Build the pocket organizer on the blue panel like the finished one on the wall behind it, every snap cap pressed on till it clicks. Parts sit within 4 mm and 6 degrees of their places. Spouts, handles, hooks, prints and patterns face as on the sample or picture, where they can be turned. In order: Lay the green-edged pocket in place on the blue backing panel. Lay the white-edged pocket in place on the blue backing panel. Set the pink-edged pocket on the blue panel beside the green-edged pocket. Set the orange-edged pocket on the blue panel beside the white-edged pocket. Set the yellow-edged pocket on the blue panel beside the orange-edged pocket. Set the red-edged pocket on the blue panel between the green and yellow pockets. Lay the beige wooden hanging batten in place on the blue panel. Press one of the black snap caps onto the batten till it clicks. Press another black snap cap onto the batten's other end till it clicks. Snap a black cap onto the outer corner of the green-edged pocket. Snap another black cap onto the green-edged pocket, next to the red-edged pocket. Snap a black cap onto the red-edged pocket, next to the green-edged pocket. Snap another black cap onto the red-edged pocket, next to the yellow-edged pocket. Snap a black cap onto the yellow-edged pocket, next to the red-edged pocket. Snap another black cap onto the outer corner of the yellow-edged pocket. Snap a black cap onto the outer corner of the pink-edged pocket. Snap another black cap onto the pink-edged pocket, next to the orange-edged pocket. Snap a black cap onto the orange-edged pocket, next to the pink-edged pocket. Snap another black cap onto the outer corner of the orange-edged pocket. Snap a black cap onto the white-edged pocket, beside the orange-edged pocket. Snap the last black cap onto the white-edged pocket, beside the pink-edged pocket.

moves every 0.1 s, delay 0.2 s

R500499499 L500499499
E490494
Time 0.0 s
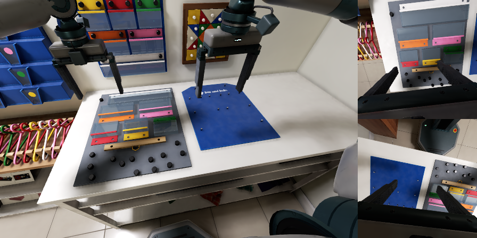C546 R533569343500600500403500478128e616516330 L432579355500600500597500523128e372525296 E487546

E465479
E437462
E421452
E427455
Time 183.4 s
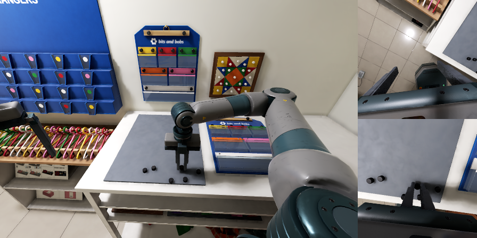C533 R507627351499600500600501496018e592557362 L390584319500600500582500557128e356529242 E465533

R577489528
R584495530
R586498531
R586499531
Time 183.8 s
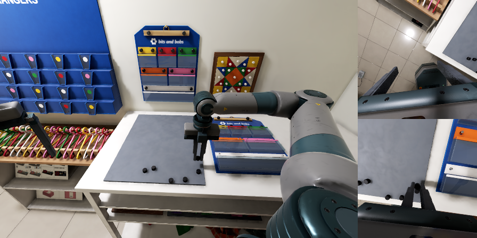C533 R530622360499600500600501496018e615557348 L390584319500600500582500557128e356529242 E465533

R586499531
R586499530
R586499530e535503454
R586499531e528504459 Le500503502
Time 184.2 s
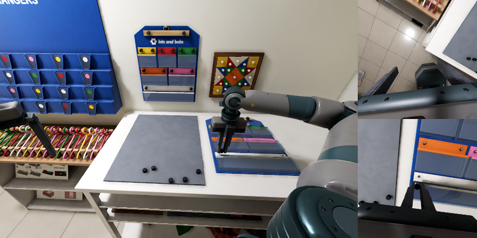C533 R558622370499600500600501496018e633557329 L390584319500600500582500557128e356529242 E465533

R586499531e522505465
R586499531e516503472
R586500531e512502478
R585499531e508501485
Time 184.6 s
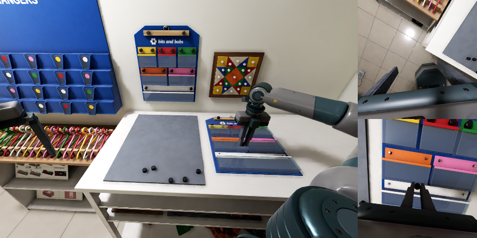C533 R587622381499600499600501496018e642558315 L390584319500600500582500557128e356530242 E465533

R581499530e503502493
R575500528
R563501524
R551502520
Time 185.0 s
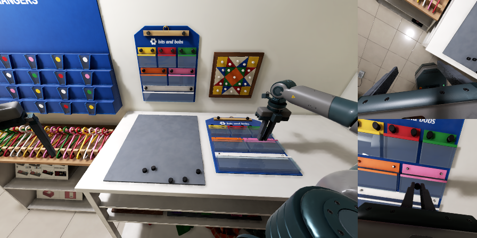C533 R614623391498600499600502496018e644559311 L390584319500600500582500557128e355530242 E465533

R534503515
R521504510
R509503506
hold
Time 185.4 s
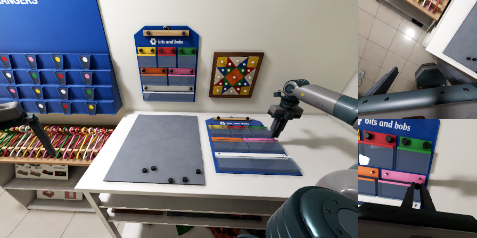C533 R629624396499600500600501495018e643558312 L389584319500600500582500557128e355530242 E465533

hold
hold
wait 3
R499498499
hold
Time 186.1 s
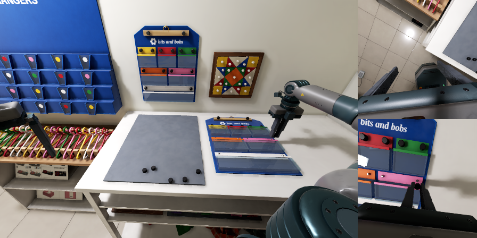C533 R629625397499600500600501496018e643558313 L389584319500600500582500557128e355530242 E465533

hold
R499502501
R499507502
R499511503
R500513503
R500513502
R500512501
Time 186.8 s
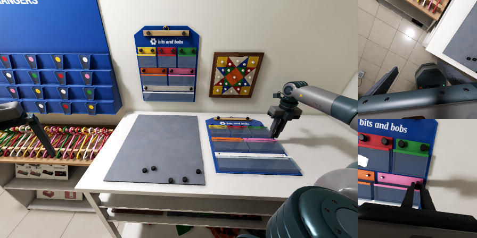C533 R629627398499600500600501496018e642558314 L389584319500600500582500557128e355530242 E465533

R499510500
R499508499
R500505499
hold
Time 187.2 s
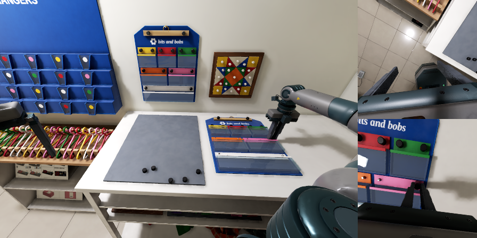C533 R629632399499600500600501496018e642558315 L390584319500600500582500557128e355530242 E465533

R500500499
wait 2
R500504499
R500508499
R500511499
R500514499
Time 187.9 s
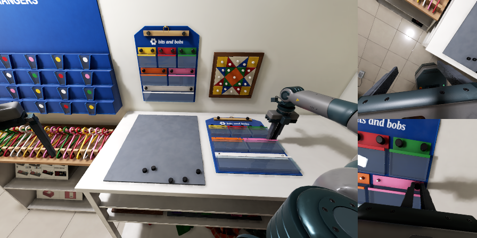C533 R629633399499600500600501496018e642558315 L390584319500600500582500557128e356530242 E465533

R500515499
R500514499
R500508499499500500500
R500502499
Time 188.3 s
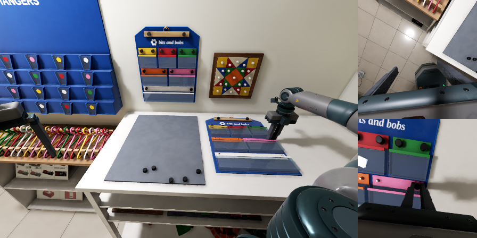C533 R630633400500600501600500495018e642558316 L390584319500600500582500557128e356530243 E465533

R500498499
R499496499
R499495499
hold
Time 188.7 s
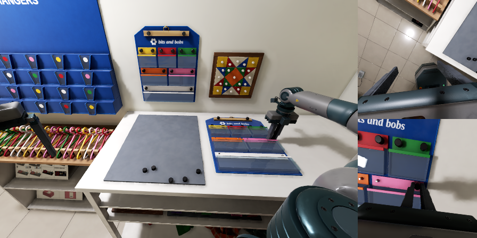C533 R629633399500600500600500495018e642558315 L390584319500600500582500557128e356530242 E465533

hold
hold
R499495499500500500511
R499496499
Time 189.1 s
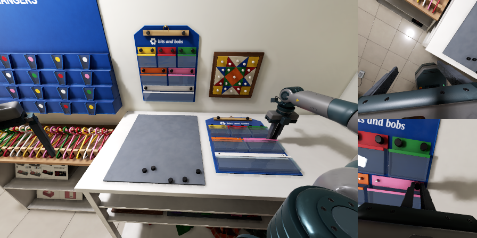C533 R629633399500600500600500495018e642558314 L389584319500600500582500557128e355530242 E465533

hold
hold
R501496499
R500489499e498502501
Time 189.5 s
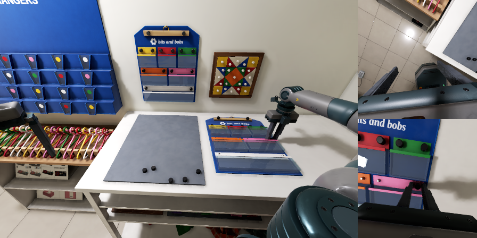C533 R629632399500600500600500495029e642558315 L389584319500600500582500557128e355530242 E465533

R494480496e500502499
R483473491e501503497
R466473483
R447479475
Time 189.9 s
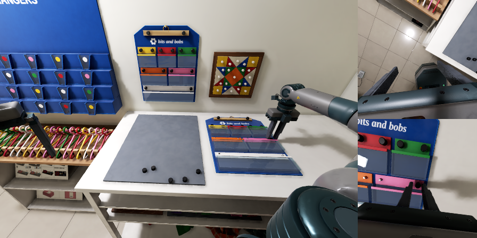C533 R627627398500600500600500495029e642558314 L389584319500600500582500557128e355530242 E465533

R432487467500500500503
R423493463
R419497461e495500507
R417499461e491501515
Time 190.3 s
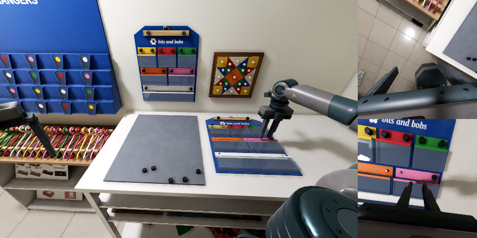C533 R607622390501600501600499495032e643558312 L389584319500600500582500557128e355530242 E465533

R416500460e488500521
R416500460e484498529
R416500460e478498535
R416500460
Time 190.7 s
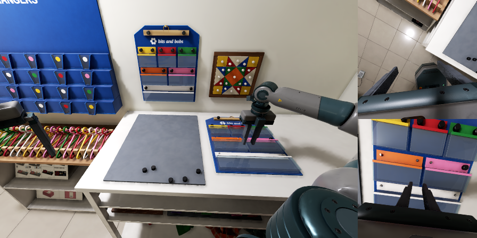C533 R580622377501600501600499495032e640558318 L390584319500600500582500557128e356530242 E465533

R416500459
R416500459
R416500460e448496558
R416500460e439494560 Le500499500
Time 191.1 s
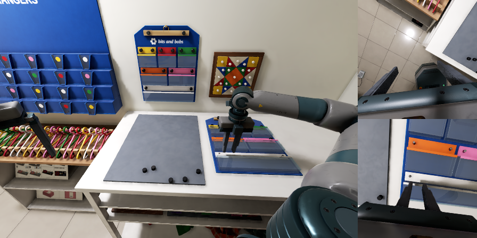C533 R552622365501600501600499495032e631557332 L390584319500600500582500557128e356530242 E465533

R416499460
R417499460
R419500461
R424501463e414497546
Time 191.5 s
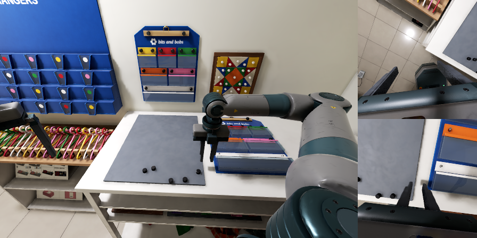C533 R525622353501600501600499495032e609556352 L390584319500600500582500557128e356529242 E465533

R433503467e420498535
R445506472e432501526
R460509479e447504516
R474509487
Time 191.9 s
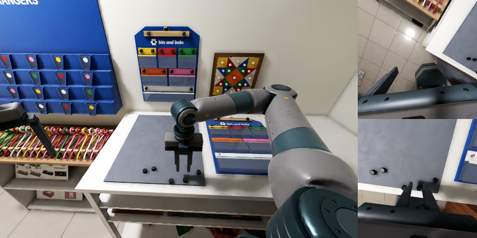C533 R502624342501600500600499495032e583555366 L390584319500600500582500557128e356529242 E465533

R486509492
hold
hold
hold
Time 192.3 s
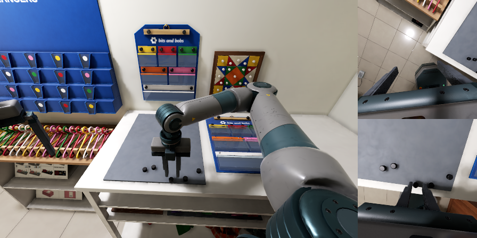C533 R495625339500600500600500495032e574555368 L390582319500600500582500557128e356528242 E465533

hold
hold
hold
R501500499
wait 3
R500502498
R499506497
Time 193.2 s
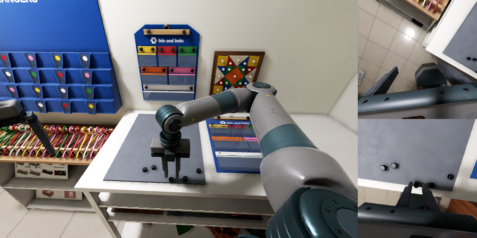C533 R495626339500600500600500495032e574555368 L390583319500600500582500557128e356529242 E465533

R498511496
R498514496
R499513497
R499510498e496503500
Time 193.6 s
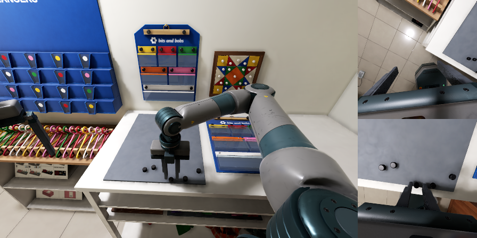C533 R494629338500600500600500495032e573557369 L390583319500600500582500557128e356529242 E465533

R500506498
hold
hold
R500499499500500500468
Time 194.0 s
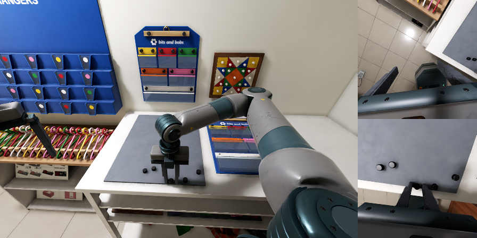C533 R494634338500600500600500495032e573560369 L390585319500600500582500557128e356530242 E465533

hold
hold
hold
hold
hold
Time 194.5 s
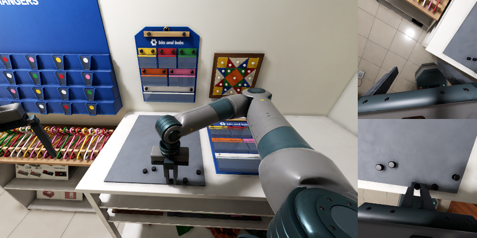C533 R494634338500600500600500495018e573560369 L390585319500600500582500557128e356530242 E465533

R500492499
R502484500
R510475505
R522471512
R542474524
R559481534
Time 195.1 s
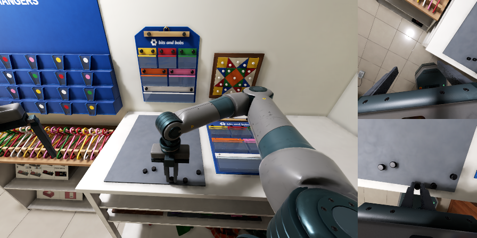C533 R496629339500600500600500495018e577557368 L390585319500600500582500557128e356530242 E465533

R572489541
R578495544
R580498545
R580499545
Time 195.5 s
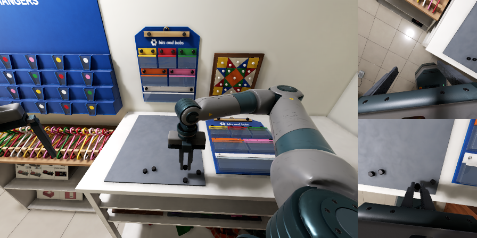C533 R515623350499600500600501495018e603556356 L390585319500600500582500557128e356530242 E465533

R580498546
R580498546
R581499546
R581499546e533503462
